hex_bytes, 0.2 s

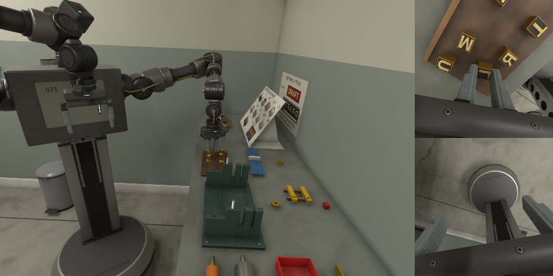R -366 264 656, 0 100 0, -85 0 -53, 110. L 42 477 932, 0 100 0, -92 0 -39, 20. Base. Camera 517, 2 41 91, 100 -4 0

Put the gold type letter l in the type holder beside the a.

8008008008008008000007877AF68B7F97FD81BFFE800800800
